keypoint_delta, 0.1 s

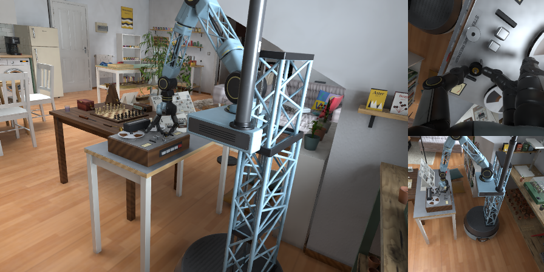R -181 496 1475, 1 100 0, -100 1 9, 27, tips 0 -27 175, 30 106 172, 0 23 178, -30 106 172. Base. Camera 630, 3 33 95, 100 -8 0

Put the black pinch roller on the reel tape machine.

R500502500485500501514500499t500511496i500502499m500483494r500502499 B500500500
